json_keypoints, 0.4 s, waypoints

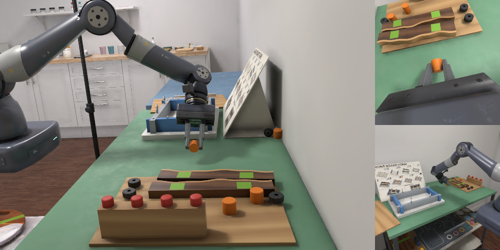R 641 -13 53, -3 -70 -72, -99 -5 10, 26. Base. Camera 736 -913 379, -12 95 -28, 99 10 -7
{"arm": {"points": [645.0, 70.5, 139.3, 664.2, -11.8, 51.0, 618.1, -14.3, 55.5]}, "base": [0.0, 0.0, 0.000]}

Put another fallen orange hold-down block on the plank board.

{"arm": {"points": [635.6, 12.6, 148.7, 626.9, -61.6, 54.3, 609.8, -67.5, 62.6]}, "base": [0.1, 0.1, 0.000]}
